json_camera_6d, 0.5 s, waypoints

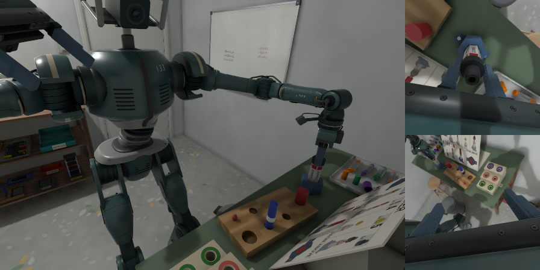R -223 -106 323, 72 64 26, -17 53 -83, 110. L 399 84 702, -2 91 42, 52 -35 78, 40. Base. Camera 496, 2 -90 -43
{"right": {"position": [-0.223, -0.106, 0.323], "rotation": [0.669, -0.555, -0.495, -0.170, 0.533, -0.829], "gripper": 0.110}, "left": {"position": [0.399, 0.084, 0.702], "rotation": [-0.855, -0.232, 0.463, 0.518, -0.350, 0.780], "gripper": 0.040}, "base": [0.000, 0.000, 0.000]}

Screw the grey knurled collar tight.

{"right": {"position": [-0.223, -0.106, 0.323], "rotation": [0.669, -0.555, -0.495, -0.170, 0.533, -0.829], "gripper": 0.110}, "left": {"position": [0.399, 0.084, 0.702], "rotation": [-0.729, -0.296, 0.617, 0.684, -0.291, 0.669], "gripper": 0.035}, "base": [0.000, 0.000, 0.000]}
